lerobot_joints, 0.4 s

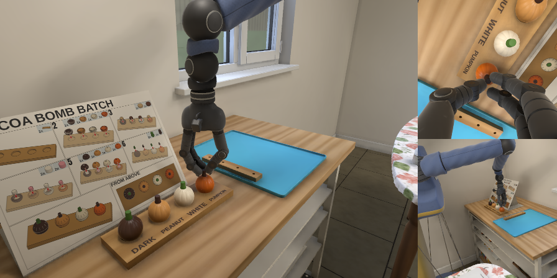R joints 100 8 -116 100 -65 5 141, 690 98 85, 0 -1 -100, 77 64 0, 1, tips 0 -12 177, 15 13 179, -15 10 178. Torso joints 759. Base. Camera 173 450 415, 76 -54 -37, -58 -81 -1
{"j1.pos": 100.0, "j2.pos": 8.3, "j3.pos": -115.8, "j4.pos": 100.3, "j5.pos": -64.9, "j6.pos": 5.1, "j7.pos": 141.0, "grip.pos": 1, "thumb_x.pos": 0.0, "thumb_y.pos": -12.1, "thumb_z.pos": 176.7, "index_x.pos": 15.2, "index_y.pos": 13.1, "index_z.pos": 178.5, "middle_x.pos": -15.2, "middle_y.pos": 9.8, "middle_z.pos": 177.6, "t1.pos": 759.2, "forward.pos": 0.0, "left.pos": 0.0, "turn_left.pos": 0.0}

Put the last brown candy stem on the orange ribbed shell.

{"j1.pos": 100.0, "j2.pos": 8.3, "j3.pos": -115.8, "j4.pos": 100.3, "j5.pos": -64.9, "j6.pos": 5.1, "j7.pos": 141.0, "grip.pos": 5, "thumb_x.pos": 0.0, "thumb_y.pos": -16.6, "thumb_z.pos": 177.0, "index_x.pos": 15.2, "index_y.pos": 17.8, "index_z.pos": 178.9, "middle_x.pos": -15.2, "middle_y.pos": 13.9, "middle_z.pos": 177.6, "t1.pos": 759.2, "forward.pos": 0.0, "left.pos": 0.0, "turn_left.pos": 0.0}
